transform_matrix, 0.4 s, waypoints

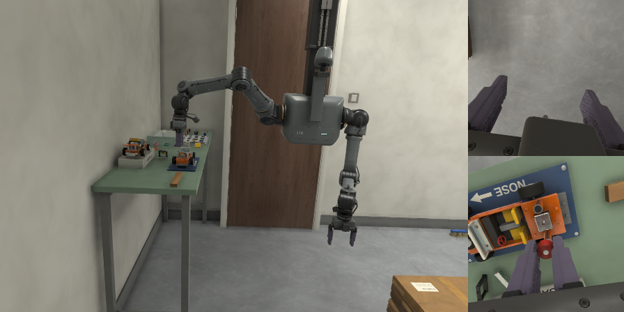R 262 -705 977, 1 -1 -100, 100 -3 1, 19. L 450 108 583, 0 0 -100, 0 -100 0, 94. Base. Camera 1813 -384 1325, -97 -3 -25, -4 100 5
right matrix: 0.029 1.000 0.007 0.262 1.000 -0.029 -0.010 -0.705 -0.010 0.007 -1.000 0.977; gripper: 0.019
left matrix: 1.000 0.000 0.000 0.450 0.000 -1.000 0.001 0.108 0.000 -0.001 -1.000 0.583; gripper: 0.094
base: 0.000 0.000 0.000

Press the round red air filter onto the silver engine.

right matrix: -0.059 0.998 -0.002 0.264 0.998 0.059 0.001 -0.688 0.001 -0.002 -1.000 0.947; gripper: 0.000
left matrix: 1.000 0.000 0.000 0.450 0.000 -1.000 0.000 0.107 0.000 0.000 -1.000 0.583
